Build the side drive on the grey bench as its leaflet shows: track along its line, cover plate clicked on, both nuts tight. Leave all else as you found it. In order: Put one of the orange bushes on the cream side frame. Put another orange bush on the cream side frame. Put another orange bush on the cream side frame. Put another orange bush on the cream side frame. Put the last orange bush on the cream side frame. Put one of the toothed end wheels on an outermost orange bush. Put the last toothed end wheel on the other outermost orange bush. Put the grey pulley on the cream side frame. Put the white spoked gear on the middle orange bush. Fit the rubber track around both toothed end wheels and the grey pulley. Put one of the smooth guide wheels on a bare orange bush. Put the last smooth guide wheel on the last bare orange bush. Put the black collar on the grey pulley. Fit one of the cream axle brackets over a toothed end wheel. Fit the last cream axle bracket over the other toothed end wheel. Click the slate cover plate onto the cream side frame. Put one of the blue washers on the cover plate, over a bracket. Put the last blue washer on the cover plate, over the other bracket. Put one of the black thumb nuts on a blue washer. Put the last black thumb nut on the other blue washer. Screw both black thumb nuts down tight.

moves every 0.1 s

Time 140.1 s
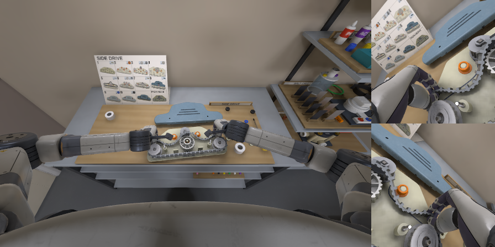C554 R542656343500600500489500599000t515538624i523553625m505550623r489543556l478541551e617596277 L461656334500600500511500401000t514461624i523447624m506449624r490457556l478458551e386588288 E500554

R498501502
hold
hold
hold
Lt501487495i499506498m500505497
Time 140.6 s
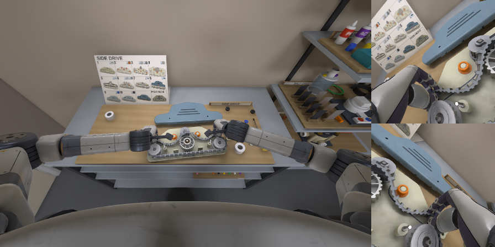C554 R542656343500600500489500599000t515538624i523553625m505550623r489543556l478541551e617596277 L462656334500600500511500401000t514461624i523447625m505449624r490457556l478458551e386588288 E500554

Lt500497499i500501499m500501499
Lt500502500i500498500m500498500
Lt500503500i500496500m500496500
Lt500506500i500493501m500491501r500501501l500500501
Lt500510500i500491500m501486501r500502503l501502503
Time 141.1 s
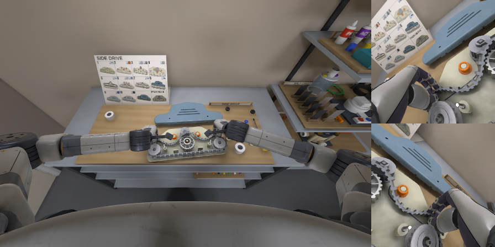C554 R542656342500600500489500599000t515538624i523553625m505549623r489543556l478541551e617596277 L461656334500600500511500401003t514463624i523442625m505448623r490457556l478458551e386587287 E500554

Lt500512500i500493500m501483502r500503505l501503504
Lt501512500i500496500m502488501r500502506l500501504
Rt501516494i499492497m500493496 Lt501512501m501498501l500500502
Rt501513495i499493497m500494496 Lt501511502m500503501l500500502
Lt501511502r500500502
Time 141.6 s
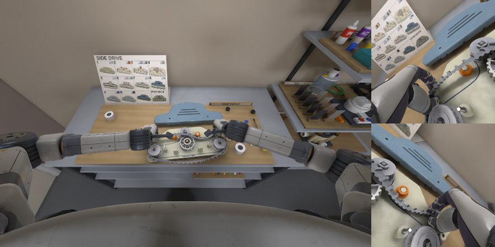C555 R541657342500600500489500599000t514539624i524553625m506551624r489543556l478541551e617596277 L462656335500600500511500401020t515469623i523435625m506433625r490460563l478460556e386587287 E500554

Lt501511502m500502500r500500502l500500502
L500501496t501511502r500500502
L501493496t501512502r500500502l501500502
L501484495
L500476493t500511502e495489502
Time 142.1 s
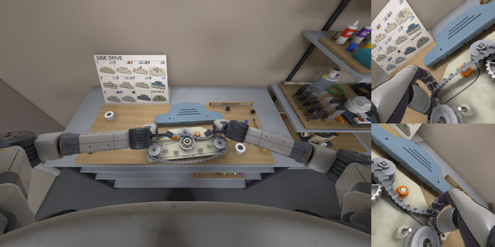C555 R541657342500600500489500599000t514538624i524553625m506551624r489543556l478541551e617596277 L462653334500600500511500401023t516474624i523435625m506435626r490460566l479460559e386586287 E500554

L497476489501500501500l500501501e492488499
L490485482t499505501e488491491
R498500500 L486494477t499494500e484494484
R492500500 L484502474t499491499e483496481
R485500499 L486505476t500491499
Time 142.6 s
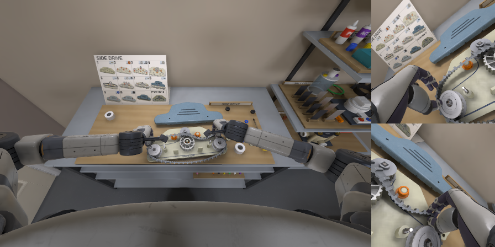C555 R540657342500600500489500599000t514538624i524553625m506551624r489543556l478541551e616597277 L457647325500600501511501401026t515476625i523435625m506435626r490460566l478461560e380582283 E500554

R482500500 L492509485t500495499
R481500501 L497511495
R481499503499500502500 L499508500
R480496505499500506500
R482492508499500510500
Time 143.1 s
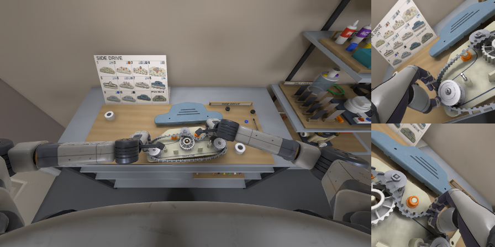C555 R531656343496600499489500599000t514538624i524553625m506551624r489543556l478541551e610601281 L455650322500600501511501401021t515472624i523435625m506435625r490460566l478461560e378583279 E500554

R483489510499500513500t503514495i498494498e499497504
R483487513498500514500
R483487514499500512500
R480488514500500507500t503515495m500492496
R478489514t502514495
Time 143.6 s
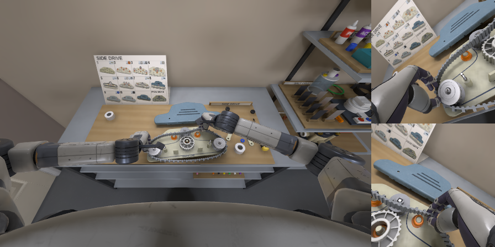C555 R521650349477597498489500599000t515538624i524554625m506551624r489543556l478541551e608600284 L455650322499600500511501401021t515472624i523435625m506435625r490460566l478461560e378583280 E500554

R477489514500500499500m499493496
R477490513500500497500
R475492512501500493500
R473495510501500490500
R471497509501500488500t503516494i498492497m500492496
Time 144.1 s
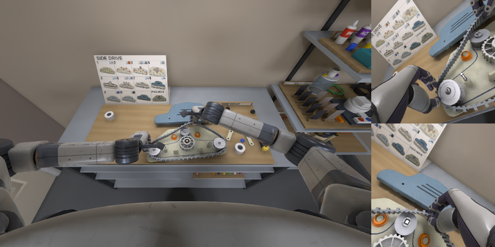C555 R509646356485599498489500599000t515538624i523554625m505551623r489543556l478541551e594601294 L455650322499600500511501401021t515471624i523435625m506435625r490460566l478461560e378583280 E500554

R473500508502500488500t502514495i498493497m500493496e462497523
R479506506502500489500e469498517
R487512505501500493500t502516494i499492497e478500509
R495516503t502519493i499491497m500492496
R499517501500500499500t503521491i498490496m500491494
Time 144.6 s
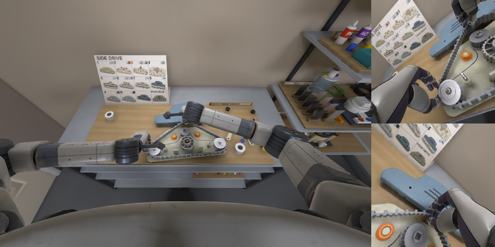C555 R501650359500600500489500599000t515538624i524553625m506551624r489543556l478541551e582601301 L455650322499600501511501401021t515471624i523435625m506435625r490460566l478461560e378583280 E500554

R501517500
R501514500
R501509500m498490495
hold
Rt502518493i497491496m498491495
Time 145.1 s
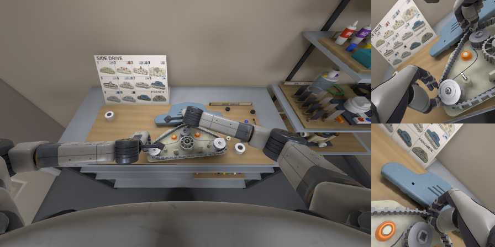C555 R501655359500600500489500599000t515539624i524553625m507551624r489543556l478541551e581603300 L455650322500600501511501401021t515471624i523435625m506435625r490460566l478461560e378583280 E500554

Rt502520492i497490496m499490494
Rm499490494
hold
Rm497491495
hold
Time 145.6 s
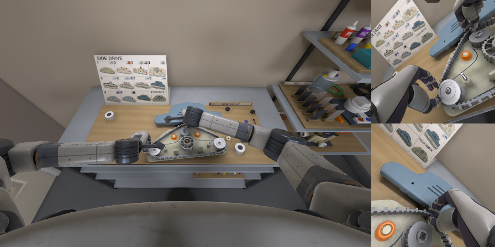C555 R501655359500600500489500599000t515538624i523554625m507551624r489543556l478541551e581603300 L455650322500600501511501401021t515471624i523435625m506435625r490460566l478461560e378583280 E500554

hold
R509502498500504500500t503520492m500490494
R518502495500507500500
R525503493500509500500
R528502492500510500500t501517493i498491496m498492495
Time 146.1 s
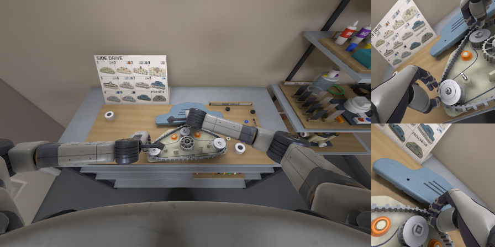C555 R507656357500600500496500600000t516538624i524554626m508551624r489543556l478541551e585604297 L455650322500600500511501401021t515471624i523435625m506435625r490460566l478461560e378583279 E500554

R528501491500511500500t500514495i498493497m498494497e517501492
R528501491500512500500e517500492
R527501490500512499500
R526499489499512499500m499493496
R521493488
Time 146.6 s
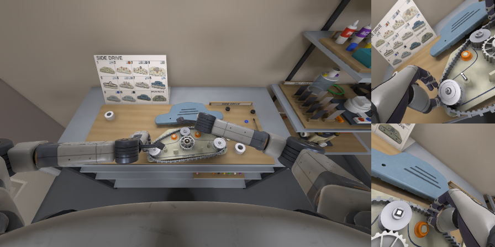C555 R521656352500600500516500599000t516538624i523554625m507551624r489543556l478541551e593605292 L455650322500600500511501401021t515471624i523435625m506435625r490460566l478461560e378583279 E500554

R514489488500502500500
R503488485500494500500
R494491481500487500500
R488495477499483500500
R487499476499484500500
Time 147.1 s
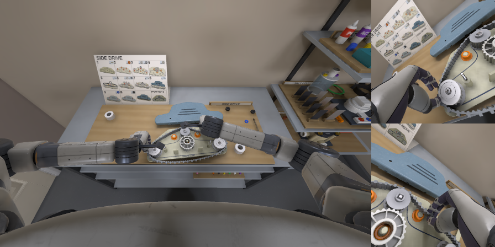C555 R522651343500600500505500600000t516538624i523555626m507551624r489543556l478541551e599603289 L455650322500600500511501401021t515471624i523435625m506435625r490460566l478461560e378583279 E500554

R489504479500487500500e506498496
R492509484500490500500t501516494i499491497m499492496
R498511491500494500500t501518493i498490496m498491495
R504511497t501521491i498489495m498490494
R509509502t501520492
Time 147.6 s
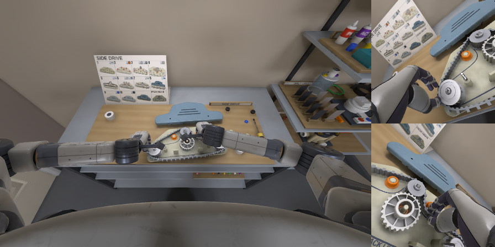C555 R519655337500600500490500599000t516539624i523555626m505551624r489543556l478541551e602604286 L455650322500600500511501401021t515471624i523435625m506435625r490460566l478461560e378583279 E500554

R512506504
R513503505t501519492
R512501504
R508501503
hold
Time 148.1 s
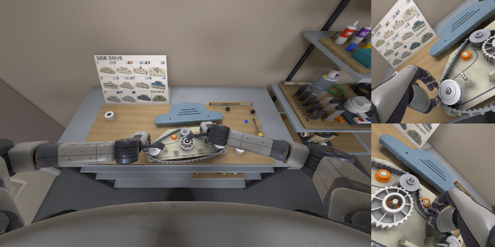C555 R525657339500600500490500599000t515539624i524554625m505551624r489543556l478541551e606602284 L455650322500600501511501401021t515471624i523435625m506435625r490460566l478461560e378583280 E500554

R501500501
hold
hold
Rt500516494i498492497m500492495
Rt500506498i499497499m500497498
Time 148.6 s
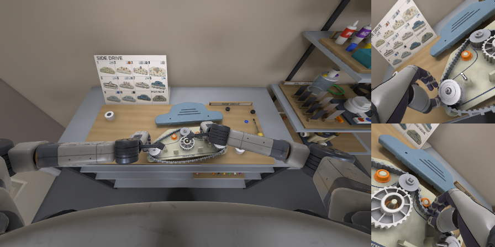C555 R525657339500600500490500599000t515539624i524554625m505551624r489543556l478541551e606602284 L455650322500600501511501401021t515471624i523435625m506435625r490460566l478461560e378583280 E500554

Rt500499500i500501500m500501500
Rt500497500i500503500m500502500
Rt500496500i500505500m500504500
Rt500488500i501512500m500514500r500498503l501498502
Ri501514500m501514500r500498506l501498505
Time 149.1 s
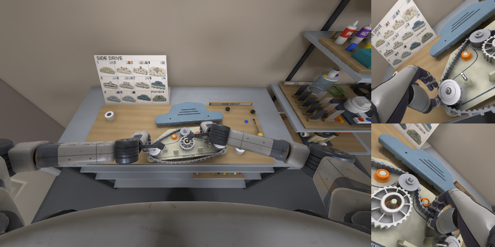C555 R525657339500600500490500599011t515533624i524560625m505558624r489542556l478541551e606602284 L455650322500600501511501401021t515471624i523435625m506435625r490460566l478461560e378583280 E500554

Rt500493500i500510500m501510501r501498506l500499504
Ri499502500m501503501r500500503l500499503
Rr500500502l500500502
Rr500500502
Ri500499500r500500502l501500502
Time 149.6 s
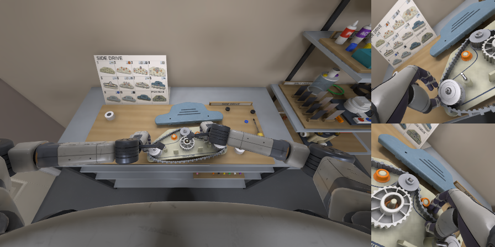C555 R525657339500600500490500599027t515526624i524568625m506567625r490540564l478539557e606602284 L455650322500600501511501401021t515471624i523435625m506435625r490460566l478461560e378583280 E500554

Rr500500502
Rr500500502l500500502
R500499500r500500502l500500502
R500492500 L501496501
R501481501 L501490501
R501472502e505488508 L501485503500500499500
R502467501 L501483505
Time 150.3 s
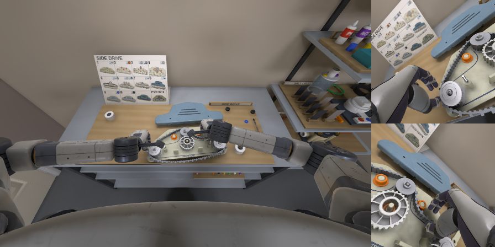C555 R525651339500600500490500599026t515526624i524568625m506567625r490540566l478539560e606600286 L455647322500600500511500401021t515471624i523435625m506435625r490460566l478461560e377582280 E500554

R507465501 L504486509499497500500
R514466500 L506490513499495500500
R531476499 L508495516500493500500
R548487497 L509497517500493500500
R558495495e545470464 L509498517500492500500e515503517
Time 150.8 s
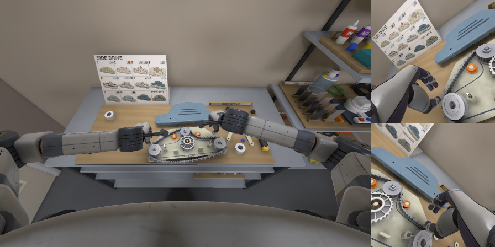C555 R537637339500600500490500599026t515526624i524568625m506567625r490540566l478539560e617591282 L458642328500600500519500402021t515471624i523435625m506435625r490460566l478461560e382582285 E500554

R560496495 L509498517500492500500
R559495495 L508499517500492500500
R559496495 L508500517500492500500
R559496495 L508499517500492500500
R559496495 L509499517500492500500
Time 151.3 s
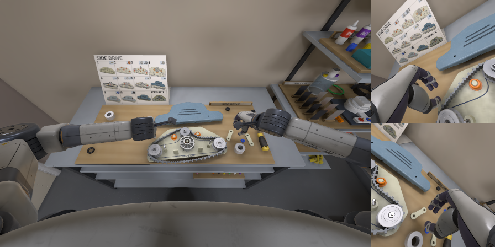C555 R566635336500600500490500599026t515526624i524568625m506567625r490540566l478539560e635574262 L462642337501600499532499405021t515471624i523435625m506435625r490460566l478461560e390585293 E500554

R557495496 L508499517501492501500
R553496496 L508499516501493500500
R542497497 L507499513500494500500
R529498498500501500500 L505500510500496500500
R515499499 L502500506500497500500
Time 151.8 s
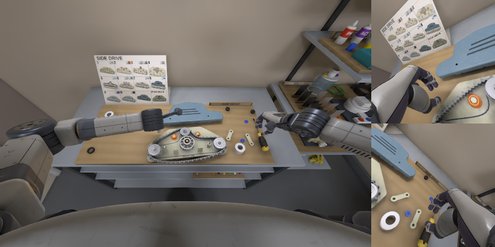C555 R589633335500600500490500600026t515526624i524568625m506567625r490540566l478539560e641561247 L466642344500600500543500410021t515471624i523435625m506435625r490460566l478461560e396587298 E500554

L501500503500499500500
hold
hold
hold
L507503497500497500500e507501505
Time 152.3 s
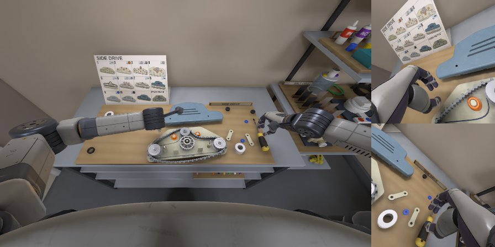C555 R591633335500600500491500600026t515526624i524568625m506567625r490540566l478539560e641560247 L466642345500600500544500410021t515471624i523435625m506435625r490460566l478461560e397587298 E500554

L515506495500495500500
L522511494500492500500
R501500500 L524515493500492501500
L518518495500494501500
L510519497500497500500
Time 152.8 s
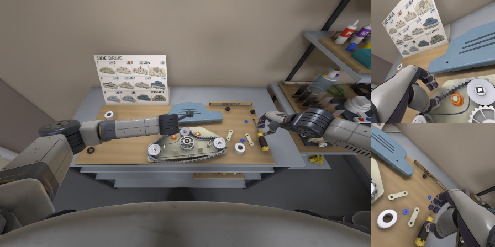C555 R591633334500600500491500600026t515526624i524568625m506567625r490540566l478539560e641560246 L475648342500600500554500416021t515471624i523435625m506435625r490460566l478461560e408593302 E500554

L503519499
L500517500
L500515500
L500513500e502503499
L501509499e501501500
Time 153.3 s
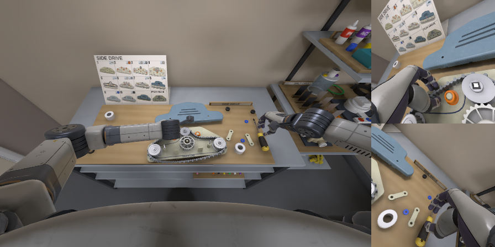C555 R591633334500600500491500600026t515526624i524568625m506567625r490540566l478539560e641560247 L476656342500600500554500416021t515471624i523435625m506435625r490460566l478461560e410596300 E500554

L500504500
hold
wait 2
Lt500495500i500504500m500505500
hold
Li500504500m500506500
